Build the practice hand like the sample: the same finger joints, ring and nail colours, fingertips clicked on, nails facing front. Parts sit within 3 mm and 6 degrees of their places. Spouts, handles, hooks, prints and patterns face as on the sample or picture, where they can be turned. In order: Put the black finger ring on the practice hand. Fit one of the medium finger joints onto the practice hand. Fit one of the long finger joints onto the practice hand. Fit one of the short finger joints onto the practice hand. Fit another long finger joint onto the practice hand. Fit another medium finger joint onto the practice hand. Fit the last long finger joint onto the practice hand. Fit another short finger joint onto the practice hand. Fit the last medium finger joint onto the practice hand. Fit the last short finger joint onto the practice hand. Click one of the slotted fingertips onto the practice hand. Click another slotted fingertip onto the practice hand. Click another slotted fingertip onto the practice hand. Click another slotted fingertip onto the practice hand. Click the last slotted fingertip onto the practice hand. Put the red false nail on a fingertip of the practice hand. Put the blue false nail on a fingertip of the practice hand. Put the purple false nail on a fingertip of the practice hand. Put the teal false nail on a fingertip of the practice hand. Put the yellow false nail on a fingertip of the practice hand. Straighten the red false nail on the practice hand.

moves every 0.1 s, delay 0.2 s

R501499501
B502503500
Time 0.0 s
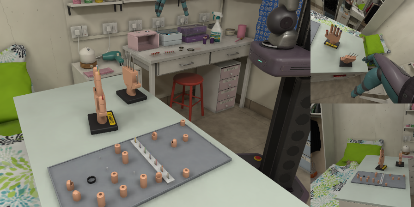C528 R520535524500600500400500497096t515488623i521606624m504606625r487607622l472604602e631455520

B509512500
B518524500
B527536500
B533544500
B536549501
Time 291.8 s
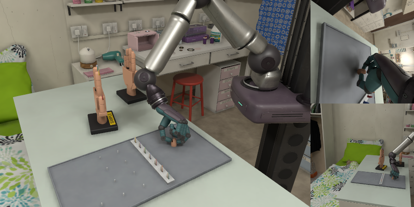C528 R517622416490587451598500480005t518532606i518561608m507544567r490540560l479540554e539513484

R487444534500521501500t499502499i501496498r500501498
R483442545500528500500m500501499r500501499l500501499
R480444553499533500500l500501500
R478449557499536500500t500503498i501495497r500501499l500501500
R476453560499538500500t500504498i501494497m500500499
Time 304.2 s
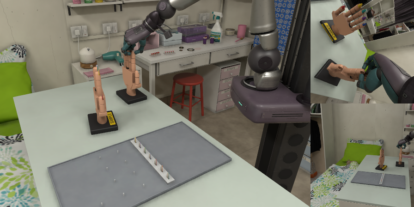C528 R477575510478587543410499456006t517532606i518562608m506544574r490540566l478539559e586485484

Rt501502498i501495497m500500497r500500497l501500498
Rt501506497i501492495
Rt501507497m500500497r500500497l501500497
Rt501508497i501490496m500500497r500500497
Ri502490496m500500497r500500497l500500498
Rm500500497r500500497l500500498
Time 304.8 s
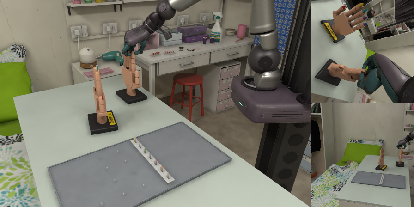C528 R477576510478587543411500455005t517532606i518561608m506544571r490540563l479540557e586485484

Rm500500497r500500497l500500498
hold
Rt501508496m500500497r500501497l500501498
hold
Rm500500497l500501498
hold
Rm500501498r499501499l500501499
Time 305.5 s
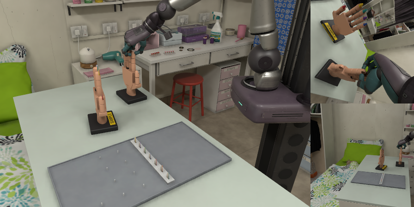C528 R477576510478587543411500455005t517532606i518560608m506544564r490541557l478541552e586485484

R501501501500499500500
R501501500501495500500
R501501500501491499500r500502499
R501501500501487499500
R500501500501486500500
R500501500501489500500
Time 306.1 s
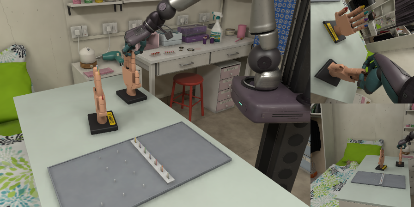C528 R477576510476587543413500450005t517533606i518561608m506545563r490542556l478542551e586485485

hold
R501501500500497500500
hold
hold
hold
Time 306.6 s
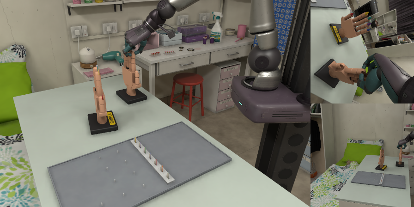C528 R477576510471587541419501441005t518533606i518561608m506545563r490543556l478542551e586485489

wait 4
Rt501504498i501495497
R501500500t501500500i500499500
Rt500498500i500502500
R501499500t500495501i500504500
Rt500494502i500505500
R500496500t500496500
R500489500t500499500i499503500m500499505r500500503l500499503
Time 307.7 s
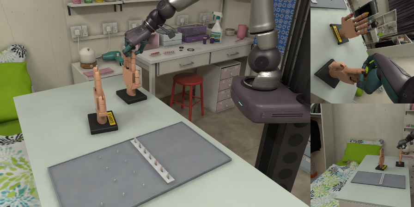C528 R477576510471587540419501441011t518528607i518564608m506545563r490543556l478542551e586485489

R501481499i499501499m500499506r500499504
R502474493499500500500m500501507r500496505l501497504
R504471486498500499500m500500506r500498505l501499504
R506475478498500498500m500500505r500500504l500500503
R506481475497501498500m500499504r500501504l500500503
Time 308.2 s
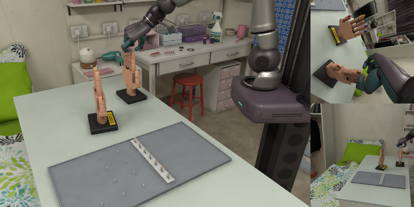C528 R477569508471587539420501441013t518527607i517567607m506545570r490540561l479539556e589484487

R505489481r500500502
Rr500500502
Rr500499501l501500501
hold
R501499500
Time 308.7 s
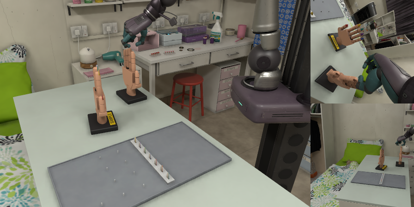C528 R478564501473589538419501441013t518527607i517567608m506543574r490541565l478539559e593483484

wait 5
Rt500499501i500501502
Rt500494509i498508511
Rt501480516i497523517
Rt500469516i498531514
Rt498469508i500526506
Rt498479501i501516499
Rt498490498
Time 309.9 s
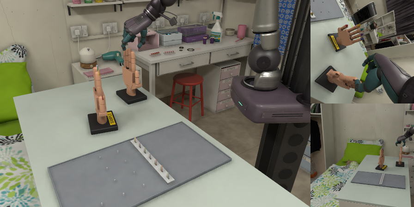C528 R478564501473589537419501441051t518503624i514595625m506544574r490540566l479539559e593483484

Ri500503499
hold
Rt499499500
hold
R501499500t500508502i500495502
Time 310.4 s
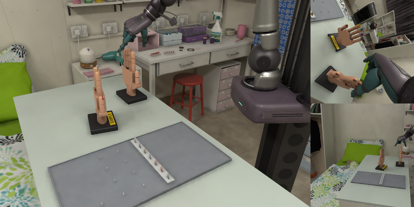C528 R478564501473589537419501441071t516488623i515605624m506544574r490540566l479539559e593483484

R503494494t500517502i500489502
R504489486501500501500t500513501i500489501
R508488469501500502500t500511500i500488500
R512492452502500504500t500509499i500490499
R516500438502500505500t500511500i500488500
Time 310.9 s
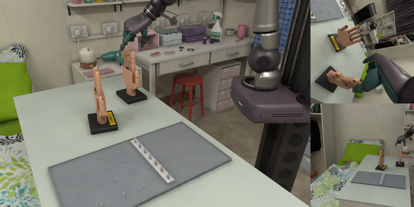C528 R479562498473589538419500441052t515502625i515594626m506544574r490540566l479539559e595483482

R518506431503501506500t500512500i500487500
R517511433503501506500t500511500i500487500
R516512437502501506500t500509500i500488500
R514514442502500505500t500508500i500488500
R514516444502500505500t500509500i500489500
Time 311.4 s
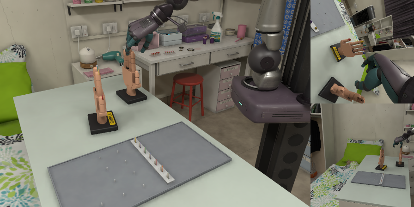C528 R484563477468585541419498442029t515516625i515577625m506544574r490540566l479539559e602482479

R514517444502500505500t500510500i500490500
R514519441502501506500t500510500i500495500
R515522436502501507500t500505500i500497500
R516526431502501507500t500500499
R517529428502501507500t500504498i501494498m500500499
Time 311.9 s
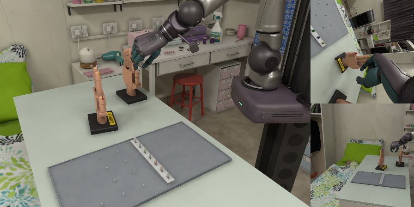C528 R490570451463581545419494442007t515531625i515562625m506543574r490540566l479539559e598483477

R517531428502501507500t500501500i500499500m500500501
R517533430502501507500
R517536431502501507500m500500501
R517540433503500506500i500501500
R516545436503500506500
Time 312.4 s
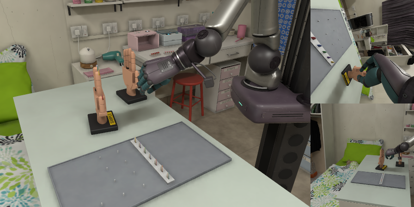C528 R495581425457576548418490443004t515533624i516560625m506543574r490540566l479539559e584486469

R516550440503500505500
R514552449502501504500
R511550461501500503500
R507544475501500503500
R504535488
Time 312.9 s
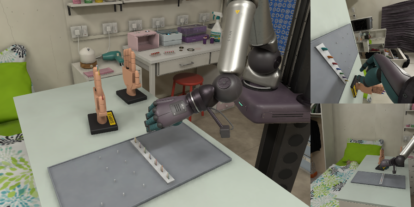C528 R501601397451570552419486443004t515532624i516560625m506543575r490540566l479539559e565502442

R502524495500500501500
hold
hold
R501500501
hold
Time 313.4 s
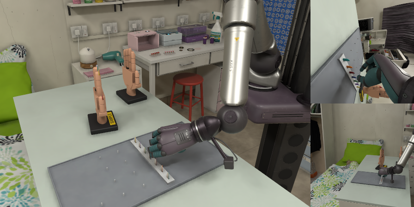C528 R502613392450569552419485443004t515532624i516560625m506543575r490540566l479539559e561508435

hold
hold
hold
R501499502
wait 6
R501504501500499500500
R502508500
R502513500
R502513500
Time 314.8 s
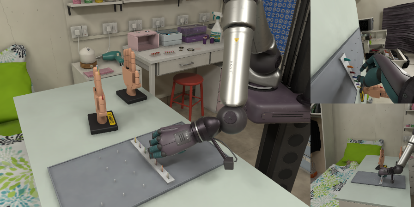C528 R503614392450569552420485443004t515532624i516560625m506543575r490540566l479539559e561509434

R501510501
hold
hold
Rt500506500i500496500
hold
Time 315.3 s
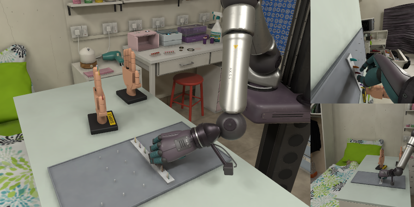C528 R503618392450569552420485442004t515532624i516560625m506543575r490540566l479539559e560511432

hold
Rt500505500i501496500
Rt500505500i501496500
Rt500505500
Rt500502500i500496500
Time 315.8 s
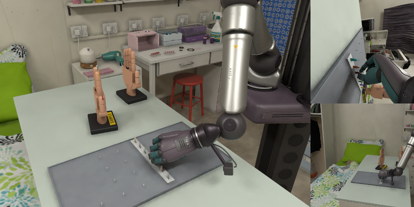C528 R503618392450569552420485442000t515540625i517555625m506543575r490540566l479539559e560511432

Rt500505498i500496498m500500499
Rt501509496i501491496m500500497r500500497l500500498
Rt501510496
Rt501510497i502491497m500500497r500500497l501500497
Rm500500497r500500497l501501497
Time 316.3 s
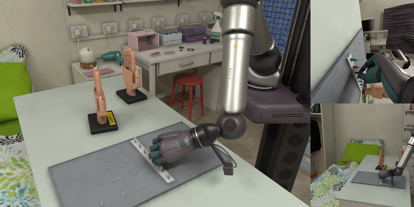C528 R503618392450569552420485442000t515542624i516553625m506544572r490540564l479539558e560511432

Rm500500497r500500497
R501495501m500500497r500500497l500500498
R500488501m500500497r500500497l500500498
R499478503
R496469506m500500497r500501497l500501498
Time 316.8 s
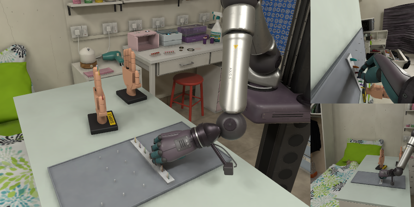C528 R503617392450569552420485442000t515542625i517554626m506544568r490540560l479540554e560511433

R490461515
R482455528m500500497l500501498
R475453541
R471455552m500501498r499501499l500501499
R471460559
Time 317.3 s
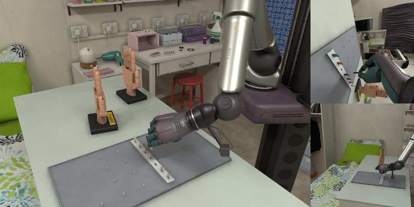C528 R499604397450569552420485442000t515542624i517554626m506544565r490541557l478541552e564503440

R472464563
R474467566r500502499
R477470569
R480472571
R483475572
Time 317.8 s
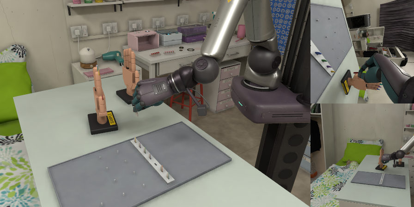C528 R487589421450569552420485442000t515542624i517554626m506545563r490542556l478542551e572492458

R486477573
R488479575
R492481576
R495483577
R499486578
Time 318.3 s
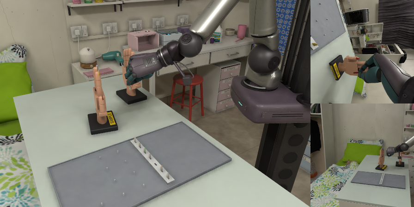C528 R480579453449569551420484442000t515542624i517554626m506545563r490543555l478542551e585485473

R502488578
R504492568
R505496549500500500500
R505499530
R503499519
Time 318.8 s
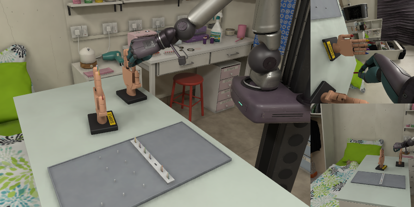C528 R480574480450569551420484442000t515542624i517554626m506545563r490543555l478542551e593483479

R503499516
R503500516t502509497e502500510
R503501516e502501516
R503500516e502501521
R503500516e503501522
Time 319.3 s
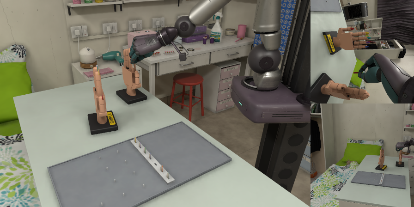C528 R481575489449569551420484442000t515542625i517553626m506545563r490543555l478542551e595483483

R503499516e504501522
R504501518e504503526
R506505524e504505534
R508508528e504507542
R507512524e501509542
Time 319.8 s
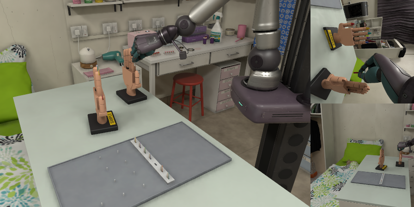C528 R482575495450569552420485442000t516542625i517553626m506545563r490543555l478542551e596484492

R505513516
R502511507
hold
R501502501
hold
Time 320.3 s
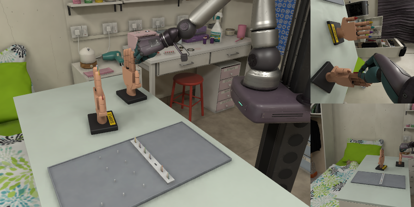C528 R484580502449569551420484442000t516542625i517553626m506545563r490543555l478542551e596487505

hold
hold
hold
hold
R501500500
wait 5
R501501500498504502500e497501504
R502502500496508504500
R502503500494512506500e491504508
R502503501494514508500
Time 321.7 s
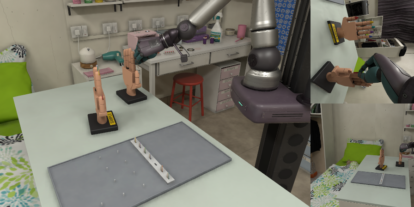C528 R484580502450569552420484443000t516542625i517553626m506545563r490543555l478542551e595487505

R502504501495515508500
R503505501495514507500
R502507500497510505500
R500508499
R499509499
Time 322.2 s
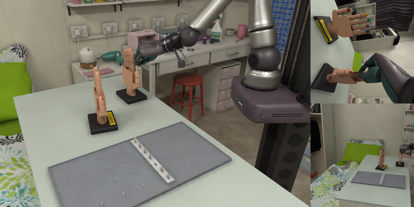C528 R485582502453569555413472460000t516542625i517553626m506545563r490543555l478542551e591489508

R499509499
R499509499501499499500
R500509499502498498500
R500508500502498497500
R501508500503498497500t504509497
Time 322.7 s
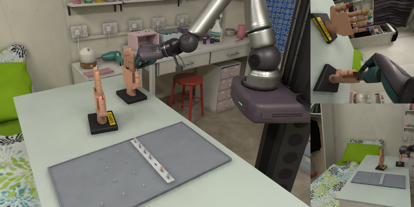C528 R484586502454568556412470464000t516542625i517553626m506545563r490543555l478542551e586491512

R500506500502498497500
hold
R501502500
R501500500
hold
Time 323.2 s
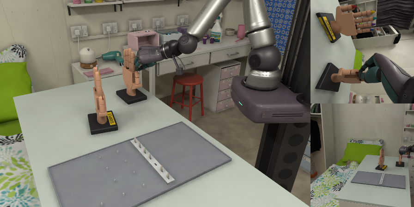C528 R484587502454568558412474461000t515542624i517554626m506545563r490543555l478542551e584492512

hold
hold
R501500500
hold
hold
hold
R501500500
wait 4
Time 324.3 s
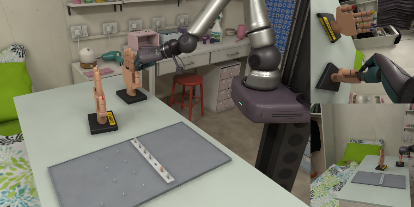C528 R484587502455568557412474461000t516542624i517554626m506545563r490543555l478542551e585491512

Rt501504499i500496499
Rt500499500i500501500
Rt500497500i500503500
Rt500496500i500504500
Rt500491500i499507500m500500502r500498502l500499502
Rm500497504r500499503l501498503
Rt500495500i499503500m500499507r500498507l501498506
Rm500500504r500500505
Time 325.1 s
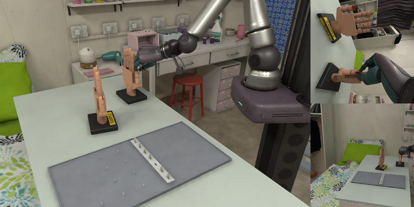C528 R484587501455568557412474461001t515536625i517560626m506545564r490542557l478541552e585491512

Rm500500503r500499503
Rm500500502r500500502l500500502
Rm500500502r500500502l500500502
Rm500500502r500500502
Rm500500502r500500502
Rm500500502l500500501
Rm500500502
Rr500499501
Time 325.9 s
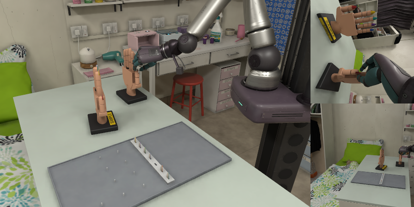C528 R484587501455568557412474461004t515533625i516561626m507543573r490540566l478539559e585491512

hold
Rm500501501
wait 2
R501490499
R502481495
R504476481499499500500
R506477465498498499500
R508485446497497497500
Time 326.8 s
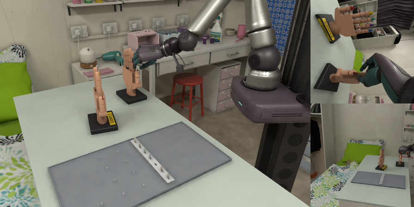C528 R484584501455568557412474461005t515533625i516561626m507544574r490540566l478539560e587490509

R510492432497495496500
R512499423497495496500
R512504421497495496500
R512508420496495496500
R512512421496495496500
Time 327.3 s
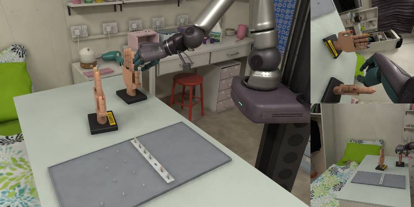C528 R487580477454572552413476457005t515533625i516561626m507544574r490540566l478539560e590486497

R513515422496495495500
R513518422497495495500e442520492
R512520423497495495500e439525485
R512523423497495496500e438529477
R512526425497495496500e441531468
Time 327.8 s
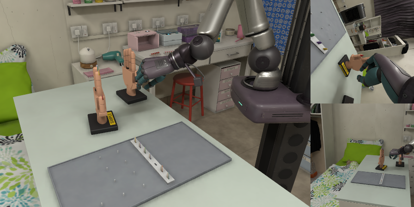C528 R492586441456578545415480452005t515533625i516561626m507544574r490540566l478539560e568492493

R512529426497495496500e444534461
R512534429497495496500e448537456
R511538433497495496500e454540453
R509542445498496497500e462539456
R507541459498497498500e470536462
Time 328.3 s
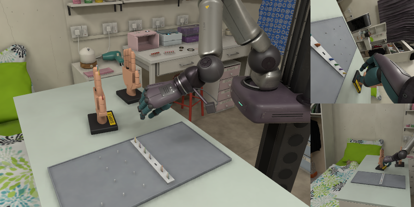C528 R496597413458582539417482447005t515533625i516561626m507544574r490540566l478539560e549503482

R505536476e478529473
R503527488
R502516496
hold
R501502501
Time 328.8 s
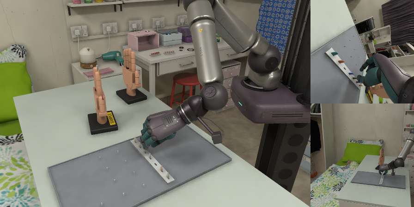C528 R498612399459583537418484445005t515533625i516561626m507544574r490540566l478539560e537516468

hold
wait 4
R501498502
hold
hold
hold
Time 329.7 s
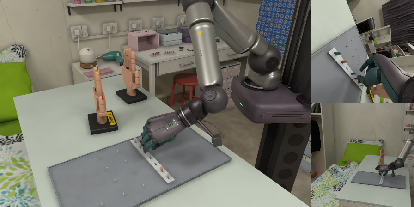C528 R498613399459583537418483445005t515533625i516561626m507544574r490540566l478539560e536517467

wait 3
R501504501500499500500
R501509501500498500500
R501513501
R501514501
hold
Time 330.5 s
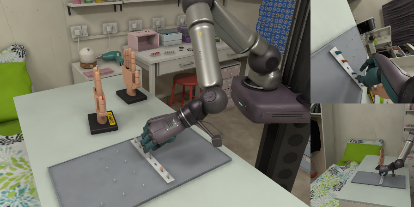C528 R498616400458583536419484444005t515533625i516561626m507544574r490540566l478539560e536518467

R501505500
hold
Rt500506500i500494500
hold
Ri500494500
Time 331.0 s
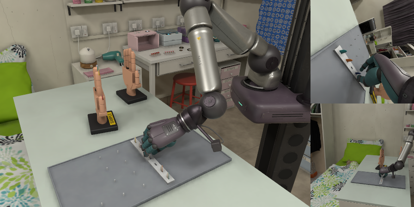C528 R498618399458583536419484444004t515534625i516560626m507544574r490540566l478539560e535520466

Rt500505500i501493500
Rt500505500
Rt500503499i501495499
Rt500508497i501492497m500500498r500500498l501500499
Rt501511496i502490496m500500497r500500497l501500497
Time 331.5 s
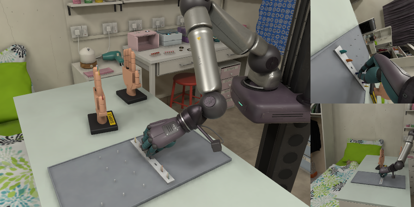C528 R498618399458583536419484443000t515540625i517553626m507544574r490540566l478539560e535520465

Rm500500497
Rt501512496m500500497r500500497
Rm500500497r500500497l501500498
R501496501m500500497l501500498
R501488501m500500497r500500497l500500498
R500477504t501513496m500500497l500500498
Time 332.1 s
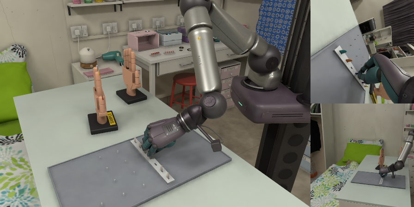C528 R498618399458583536419484444000t515539625i518550625m507544570r490540562l479540556e535520466

R499466508e514479517
R497456518t502513496i500494498m500500497r500501498l500501498e521471528
R494448531e530463541
R491444545e540457550
R489445555i501492497m500501498r499501499l500501498e550456554
